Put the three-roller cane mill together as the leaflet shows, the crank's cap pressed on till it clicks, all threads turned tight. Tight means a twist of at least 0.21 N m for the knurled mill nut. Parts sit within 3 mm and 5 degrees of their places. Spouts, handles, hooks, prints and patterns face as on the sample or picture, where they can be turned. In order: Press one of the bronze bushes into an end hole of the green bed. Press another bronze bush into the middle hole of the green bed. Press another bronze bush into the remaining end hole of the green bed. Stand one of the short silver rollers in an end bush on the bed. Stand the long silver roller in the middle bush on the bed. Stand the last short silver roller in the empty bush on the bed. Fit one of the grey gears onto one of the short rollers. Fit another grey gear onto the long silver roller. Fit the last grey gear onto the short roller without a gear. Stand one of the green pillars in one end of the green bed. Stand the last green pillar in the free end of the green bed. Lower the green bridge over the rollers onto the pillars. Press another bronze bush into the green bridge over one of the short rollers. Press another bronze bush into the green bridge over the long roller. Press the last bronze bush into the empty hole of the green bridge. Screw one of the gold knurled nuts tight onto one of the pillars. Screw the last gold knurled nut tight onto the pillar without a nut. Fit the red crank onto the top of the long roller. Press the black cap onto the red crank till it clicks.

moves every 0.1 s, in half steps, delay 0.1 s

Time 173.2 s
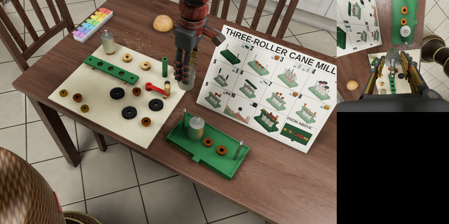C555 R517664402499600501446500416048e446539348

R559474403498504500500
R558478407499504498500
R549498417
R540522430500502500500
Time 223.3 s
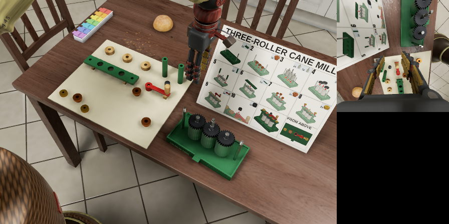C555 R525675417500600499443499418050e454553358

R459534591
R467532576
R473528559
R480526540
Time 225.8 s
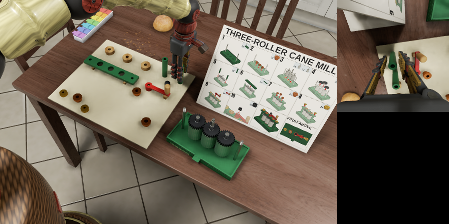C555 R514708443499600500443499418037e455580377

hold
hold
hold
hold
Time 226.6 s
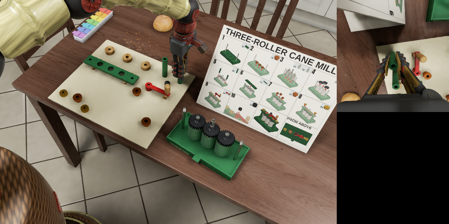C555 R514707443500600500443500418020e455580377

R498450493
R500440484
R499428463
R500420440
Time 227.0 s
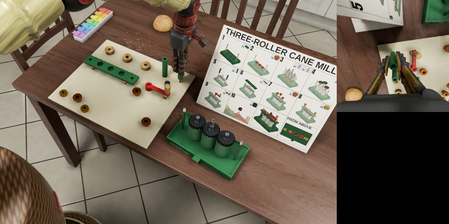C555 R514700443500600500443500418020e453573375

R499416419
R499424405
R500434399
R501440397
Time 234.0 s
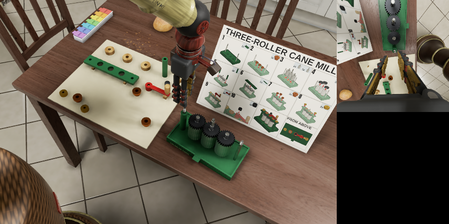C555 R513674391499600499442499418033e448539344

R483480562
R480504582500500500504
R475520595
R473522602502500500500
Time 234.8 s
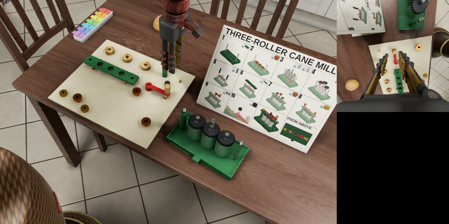C555 R505676427499600498442498418037e445548361

R475522593
R479520577502500499500
R484520558
R488520542
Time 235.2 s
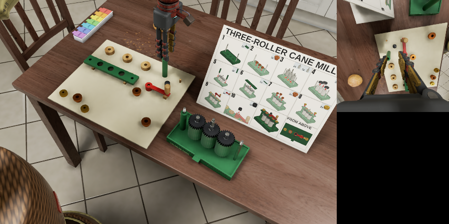C555 R500681444499600498442498418037e444558373

R493522527
R494526517
R496526509
R497520503
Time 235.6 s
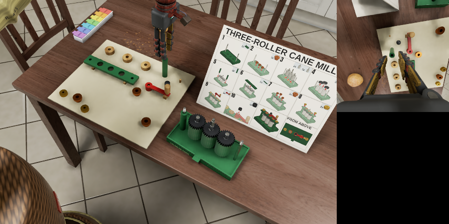C555 R499686451499600499442499418037e444565378

R499512498
R499504496
Re506506510
R499496498
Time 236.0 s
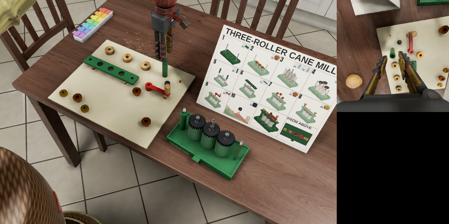C555 R498690452499600499442499418037e444567379

hold
hold
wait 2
R499500498
R499508498
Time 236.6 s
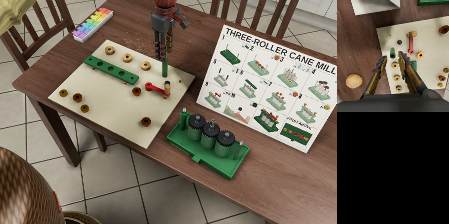C555 R498690452499600499442499418037e444567379

R499526498502498500500
R499542498
R499556496
R500558498
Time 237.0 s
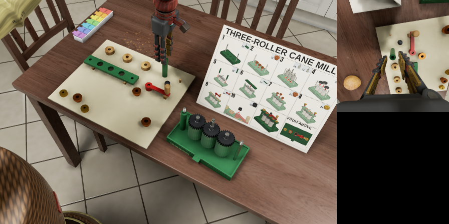C555 R498694452499600500443499418037e445570380

R499550498
R500536498500500498476
R499520498
R499508498
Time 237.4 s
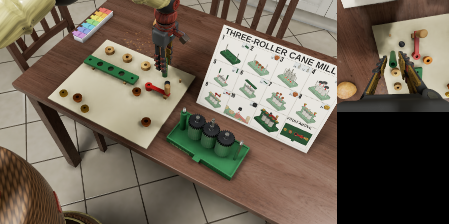C555 R498706452499600500443499418037e447577382

hold
hold
hold
hold
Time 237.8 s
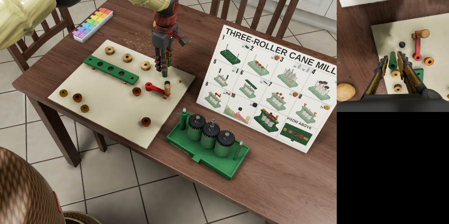C555 R498708452500600500443499418027e447578382

hold
R499490498
R499484498
R499472498
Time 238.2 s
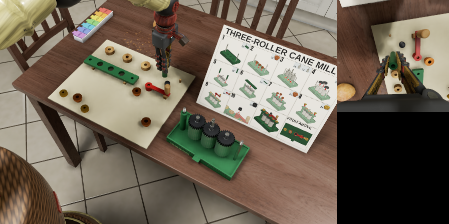C555 R498708452500600500443499418020e447578382

R499464494500500500504
R506456483
R516456467
R532454444
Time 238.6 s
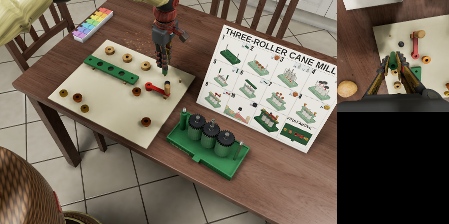C555 R499702451500600500443500418020e446573381

R545452425
R553452410
R554454406
R555456404
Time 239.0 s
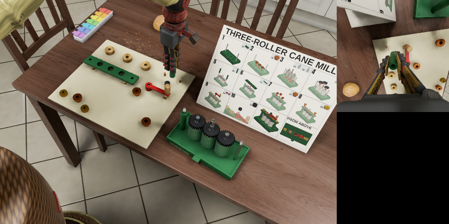C555 R506695440500600500443500418020e449564372

R556456407
R556460405
R556460405
R557460403
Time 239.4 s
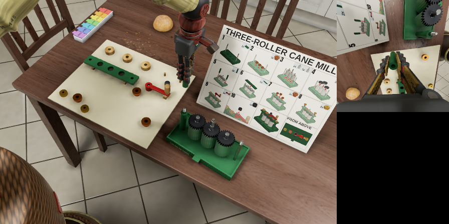C555 R518686419499600500443500418020e454556361

R557460403
R557460403
R555464404
R556464405
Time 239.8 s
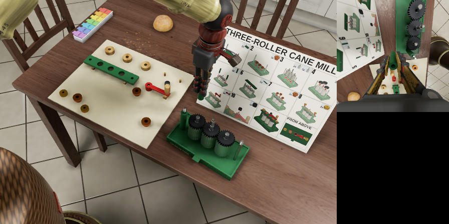C555 R530679400499600500443500418020e458551350

R557464403
R557466401500502500500
R557468403
R553472410
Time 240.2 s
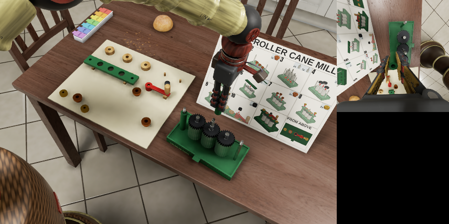C555 R542673381499600500443500418020e462548339

R549478419499500498500
R539486433
R530490446
R520496462
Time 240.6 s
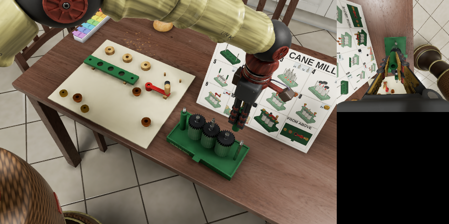C555 R552669365499600500443500418020e466548331

R513502472
R506506483
R504506491
R501504496
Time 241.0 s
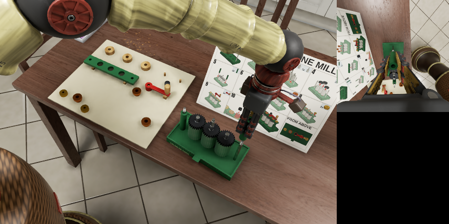C555 R556670359500600500443500418020e468549328

hold
R498498500
hold
hold
hold
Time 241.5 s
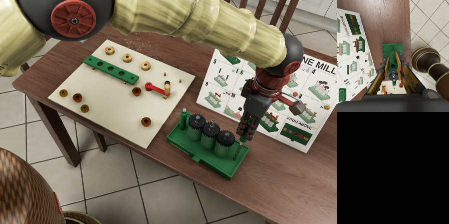C555 R556672358500600500443500418020e469550328

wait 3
R496494499
hold
hold
R498496500
hold
hold
R498498500
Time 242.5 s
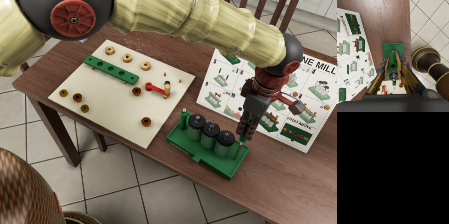C555 R556671358500600500443500418020e469550328

R498502500
R499508498500500502500
R499510498
R499510498
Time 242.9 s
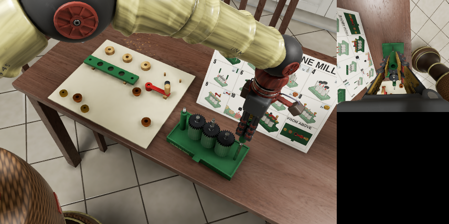C555 R556673358499600500443499418020e469551328

R498510500
R496512499
R496514499
R498512500
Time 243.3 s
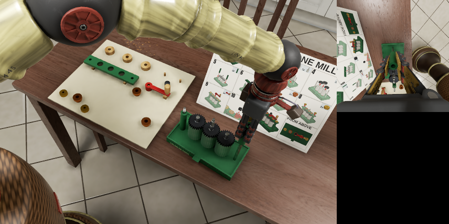C555 R556676358499600500443499418020e470552329

R499508498
R499504498
hold
R498498500
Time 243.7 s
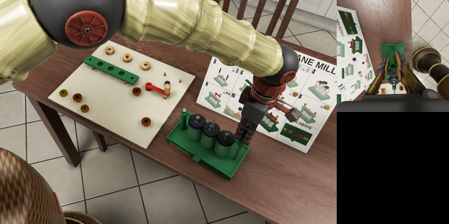C555 R556679358499600500443499418020e471554329

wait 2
R498498500
R498504500
R496518499
R497534497
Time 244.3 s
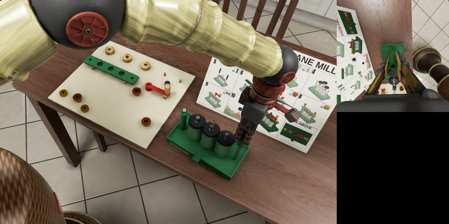C555 R556679358499600500443499418020e471554329

R497546497
R498552500
R498552500
R498552500
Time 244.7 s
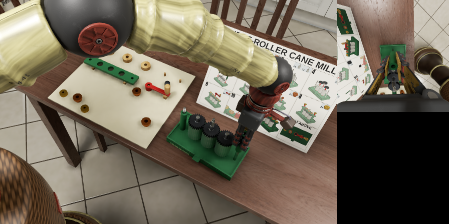C555 R556687358499600500443499418020e474559330

R498550500
R496548499
R496540499
R498528500
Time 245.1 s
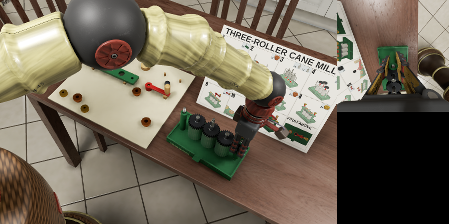C555 R556700358499600500443499418020e477566331

R498512500
R498502500
hold
hold
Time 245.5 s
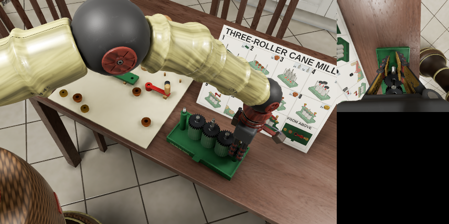C555 R556704358499600500443499418020e478568331

R498500500500500500513
R498498500
hold
hold
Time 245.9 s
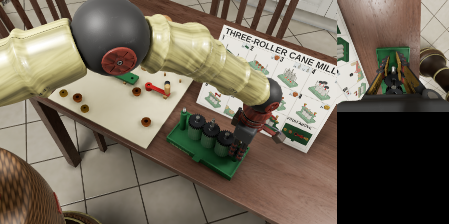C555 R556704358499600500443499418023e478569332

hold
hold
hold
hold
R499490498
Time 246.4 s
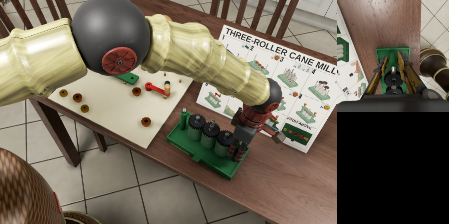C555 R556704358499600500443499418033e478569332

R499480498
R498454500
R496430501
R493402502
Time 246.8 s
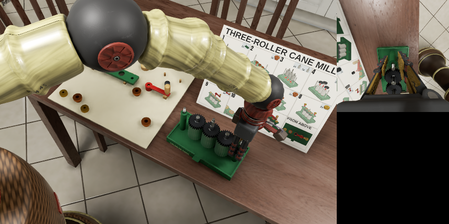C555 R556699358499600500443499418033e477566331

R489390503
R487380509
R482382514
R472388522
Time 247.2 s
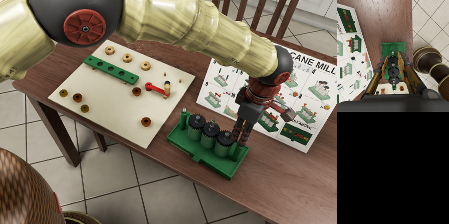C555 R554680359499600500443500418033e470554330

R461400532500498502500
R446426544
R437454555500498500500
R425490562500498500500
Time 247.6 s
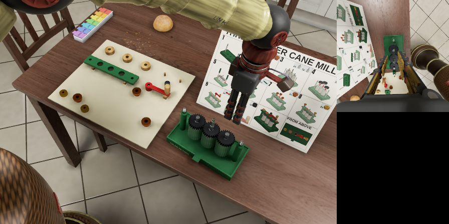C555 R546660367499600500443499418033e461542330

R419514569
R414530572500498502500
R416532572500498502527
R414532572502496500500
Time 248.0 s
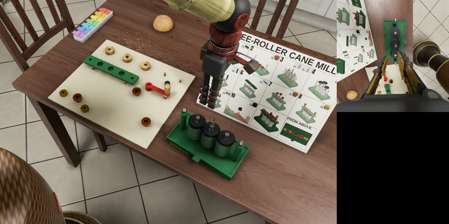C555 R530663381500600499444499417033e453538336

R413534569
R415532570502498500500
R415534570
R414532572501498502500
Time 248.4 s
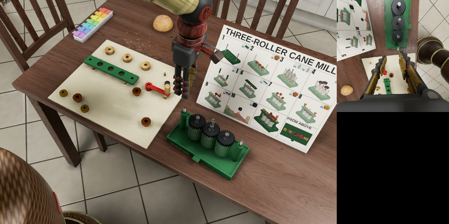C555 R513671396500600499446499416044e446538344

R415532570502496500500
R415532570
R415532570502498500500
R414532572502498500500
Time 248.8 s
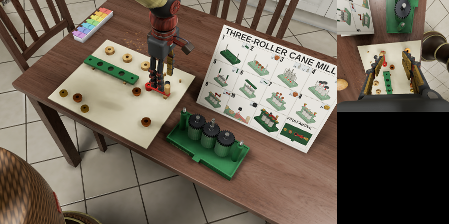C555 R498677409500600499447499415060e440539353

R415534570
R415534570501496502500
R415532570
R416532572502498500500
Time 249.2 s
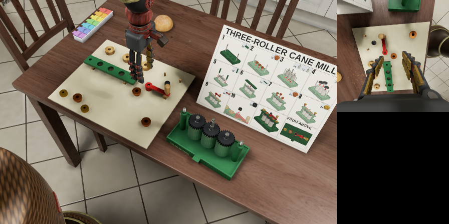C555 R481685424500600499449499414060e434543363

R416532572502498500500
R414532572
R417532570502498500500
R422534565502496500500
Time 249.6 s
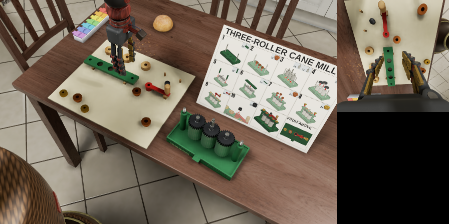C555 R462693441500600499450499413060e427549373

R430534559
R441534545
R456530537
R470528523
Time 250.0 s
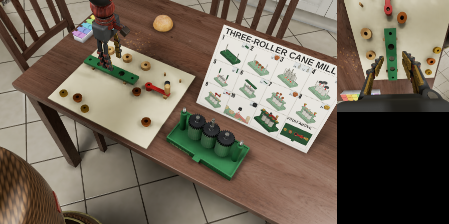C555 R448701452500600499451499413060e420556382

R480524516
R488522507
R493518502
R496510499
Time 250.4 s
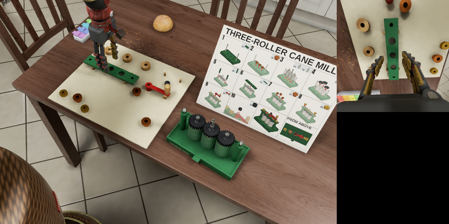C555 R445706456499600499451499413060e418561386

R499504498
R499500498
hold
hold
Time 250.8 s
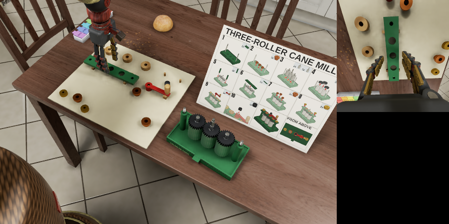C555 R444708456499600499451499413060e418563387

hold
hold
hold
R501494496
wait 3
R499502498500498500500
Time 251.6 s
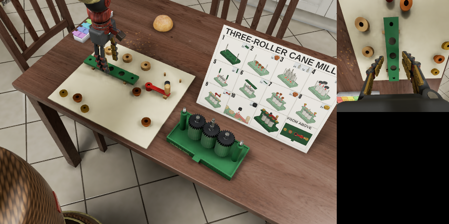C555 R445708455499600500451499413060e418563386

R499510496
R501524496
R501532496500500498474
R500526498
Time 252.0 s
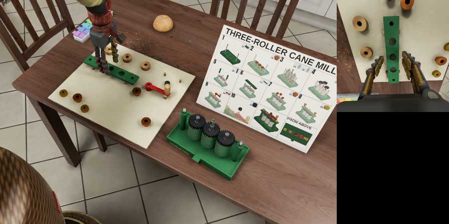C555 R445711455499600499452499412060e419564387

R499512498
R499500498
hold
hold
